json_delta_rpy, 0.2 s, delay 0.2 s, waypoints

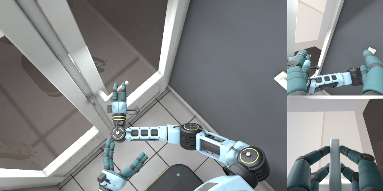R 658 -121 1080, 74 -67 -1, 0 1 -100, 13, tips 19 -15 130, 19 14 131, -19 5 130, -19 -5 130. L 397 52 1305, 41 -91 -7, -85 -41 32, 112, tips 19 66 131, 19 -66 131, -19 -66 131, -19 66 131. Camera 295 64 2239, 21 -19 -96, -68 -74 0

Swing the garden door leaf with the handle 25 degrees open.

{"right": {"position": {"x": -29.4, "y": -3.3, "z": 0.9}, "rotation": {"roll": 0.1, "pitch": -0.2, "yaw": -0.1}, "grip": 0.00, "thumb": {"thumb_x": 0.0, "thumb_y": 20.9, "thumb_z": -10.0}, "index": {"index_x": 0.0, "index_y": -36.1, "index_z": -23.0}, "middle": {"middle_x": 0.0, "middle_y": -30.7, "middle_z": -22.8}, "ring": {"ring_x": 0.0, "ring_y": 30.7, "ring_z": -22.8}}, "left": {"position": {"x": -0.7, "y": 0.0, "z": 0.2}, "rotation": {"roll": 0.0, "pitch": -0.1, "yaw": 0.0}}}
